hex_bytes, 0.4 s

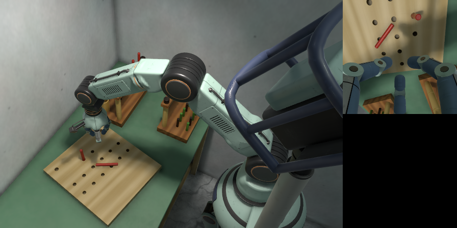R -206 1027 691, 1 100 0, -23 1 97, 28, tips 0 -22 147, 19 11 147, -19 11 147. Camera 1207, 6 78 62, 100 -7 0

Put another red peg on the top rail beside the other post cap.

98E8048B87FF8124B7CE1800800800800800800800800800
